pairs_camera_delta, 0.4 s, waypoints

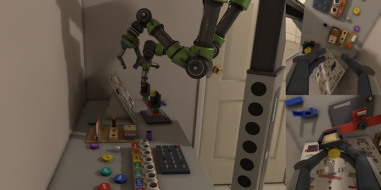R 4 -81 1621, -15 95 26, 4 27 -96, 19, tips 0 -19 143, 12 17 145, -12 18 145. L -63 -143 1237, -2 96 28, -94 8 -32, 36, tips 0 27 146, 12 -26 147, -12 -26 147. Base. Camera 578, 2 -96 -28

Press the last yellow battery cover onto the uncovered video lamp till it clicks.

R: position x=+2 y=-2 z=-1 rotation rx=-0.4 ry=+0.2 rz=-0.5 grip=-15 thumb thumb_x=+0 thumb_y=+34 thumb_z=-20 index index_x=+0 index_y=-29 index_z=-13 middle middle_x=+0 middle_y=-28 middle_z=-13 | L: position x=-2 y=+0 z=+1 rotation rx=+0.2 ry=-0.2 rz=+0.6 grip=-1 thumb thumb_x=+0 thumb_y=-1 thumb_z=+0 index index_x=+0 index_y=+0 index_z=+0 middle middle_x=+0 middle_y=+0 middle_z=+0 | base forward=+0 left=+0 turn_left=+0.0
